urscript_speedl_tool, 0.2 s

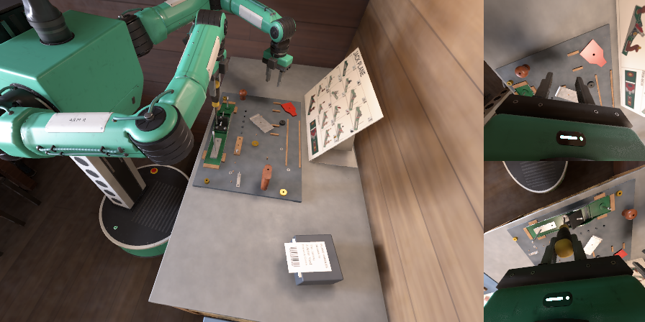R -73 491 667, 0 100 0, 32 0 95, 28. L 161 571 850, 1 100 0, 78 -1 -63, 47. Base. Camera 716, 3 81 59, 100 -4 0

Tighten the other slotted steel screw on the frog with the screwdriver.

speedl(in_tool([0.000, 0.003, 0.000, 0.01, 0.00, -0.05]), a=5) # right
rq_move(255) # right
speedl(in_tool([0.000, 0.000, 0.000, 0.00, 0.00, 0.00]), a=5) # left
rq_move(147) # left
set_base([0.000, 0.000, 0.00])
